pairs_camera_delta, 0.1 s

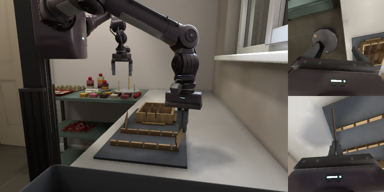R 127 106 626, 0 98 20, -92 -7 38, 2. L -136 -137 1168, -1 98 19, 89 10 -45, 110. Base. Camera 301, 0 -98 -19

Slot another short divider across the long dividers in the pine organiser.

R: position x=-1 y=-32 z=-4 rotation rx=+0.1 ry=-0.8 rz=-0.1 grip=-2 | L: position x=+0 y=+0 z=+0 | base forward=+0 left=+0 turn_left=+0.0
